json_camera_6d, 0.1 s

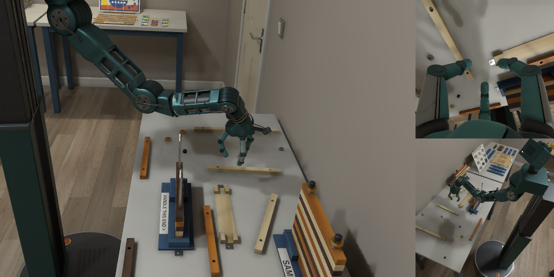R 100 60 1381, -7 86 50, -74 29 -60, 57, tips 0 -37 153, 32 19 152, -32 18 153. Base. Camera 864, 6 -86 -50
{"arm": {"position": [0.100, 0.060, 1.381], "rotation": [0.665, 0.414, -0.622, -0.744, 0.294, -0.600], "gripper": 0.057, "thumb": [0.000, -0.037, 0.153], "index": [0.032, 0.019, 0.152], "middle": [-0.032, 0.018, 0.153]}, "base": [0.000, 0.000, 0.000]}

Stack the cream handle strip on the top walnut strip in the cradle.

{"arm": {"position": [0.100, 0.059, 1.382], "rotation": [0.665, 0.413, -0.623, -0.744, 0.293, -0.600], "gripper": 0.057, "thumb": [0.000, -0.037, 0.153], "index": [0.032, 0.019, 0.152], "middle": [-0.032, 0.019, 0.152]}, "base": [0.030, 0.002, 0.111]}
